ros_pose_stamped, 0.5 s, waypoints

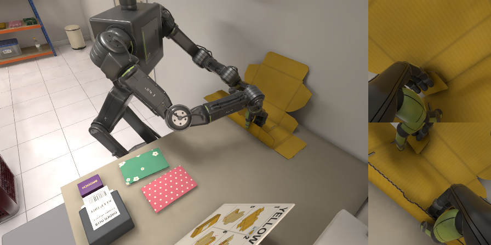R 569 -46 836, -6 -12 -99, 53 84 -13, 0, tips 16 36 124, 20 50 125, 4 48 123, -12 45 121, -28 49 109. L 532 131 849, 9 9 -99, -63 -76 -13, 44, tips 15 -17 124, 21 -75 125, 4 -76 126, -13 -77 121, -28 -79 109. Base. Camera 441 -768 1460, -19 71 -67, 97 26 0
right_pose: {position: {x: 0.5687, y: -0.0463, z: 0.8364}, orientation: {x: -0.278, y: -0.958, z: 0.066, w: 0.012}}
right_gripper: {position: 0.0000}
right_thumb: {thumb_x: 0.0156, thumb_y: 0.0361, thumb_z: 0.1238}
right_index: {index_x: 0.0199, index_y: 0.0496, index_z: 0.1249}
right_middle: {middle_x: 0.0043, middle_y: 0.0484, middle_z: 0.1228}
right_ring: {ring_x: -0.0120, ring_y: 0.0454, ring_z: 0.1210}
right_little: {little_x: -0.0278, little_y: 0.0488, little_z: 0.1092}
left_pose: {position: {x: 0.5322, y: 0.1312, z: 0.8492}, orientation: {x: -0.938, y: 0.340, z: -0.026, w: 0.057}}
left_gripper: {position: 0.0437}
left_thumb: {thumb_x: 0.0151, thumb_y: -0.0169, thumb_z: 0.1243}
left_index: {index_x: 0.0214, index_y: -0.0751, index_z: 0.1252}
left_middle: {middle_x: 0.0039, middle_y: -0.0760, middle_z: 0.1257}
left_ring: {ring_x: -0.0126, ring_y: -0.0773, ring_z: 0.1214}
left_little: {little_x: -0.0277, little_y: -0.0790, little_z: 0.1092}
base: {forward: 0.0000, left: 0.0000, turn_left: 0.000}

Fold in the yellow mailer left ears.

right_pose: {position: {x: 0.5679, y: -0.0496, z: 0.8267}, orientation: {x: -0.276, y: -0.958, z: 0.075, w: 0.017}}
right_thumb: {thumb_x: 0.0165, thumb_y: 0.0576, thumb_z: 0.1151}
right_index: {index_x: 0.0202, index_y: 0.0385, index_z: 0.1209}
right_middle: {middle_x: 0.0044, middle_y: 0.0474, middle_z: 0.1224}
right_ring: {ring_x: -0.0113, ring_y: 0.0432, ring_z: 0.1198}
right_little: {little_x: -0.0275, little_y: 0.0493, little_z: 0.1091}
left_pose: {position: {x: 0.4643, y: 0.1235, z: 0.8515}, orientation: {x: -0.918, y: 0.396, z: -0.030, w: 0.007}}
left_gripper: {position: 0.0448}
left_thumb: {thumb_x: 0.0151, thumb_y: -0.0163, thumb_z: 0.1244}
left_index: {index_x: 0.0213, index_y: -0.0776, index_z: 0.1252}
left_middle: {middle_x: 0.0039, middle_y: -0.0764, middle_z: 0.1259}
left_ring: {ring_x: -0.0126, ring_y: -0.0771, ring_z: 0.1214}
base: {forward: -0.0001, left: -0.0002, turn_left: 0.000}
